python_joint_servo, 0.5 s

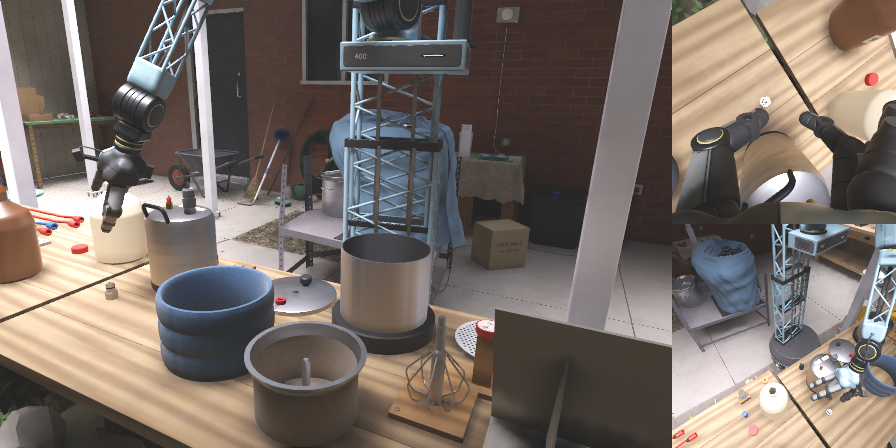R joints 28 73 -10 81 -39 14 142, 680 -534 209, 6 -40 -91, -72 -66 24, 42, tips 0 -33 176, 30 124 157, 0 32 178, -30 124 157. Torso joints 822. Camera 1492 297 507, -91 -29 -29, -31 95 1
arm.servo_j([0.490, 1.271, -0.180, 1.411, -0.673, 0.250, 2.473])
arm.gripper.move(0.042)
arm.move_thumb(0.000, -0.033, 0.176)
arm.move_index(0.030, 0.124, 0.157)
arm.move_middle(0.000, 0.032, 0.178)
arm.move_ring(-0.030, 0.124, 0.157)
torso.move(0.822)

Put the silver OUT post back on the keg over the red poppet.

arm.servo_j([0.771, 1.500, 0.172, 1.017, -0.438, 0.582, 1.873])
arm.move_middle(0.000, 0.031, 0.178)
arm.move_ring(-0.030, 0.124, 0.158)
torso.move(0.825)
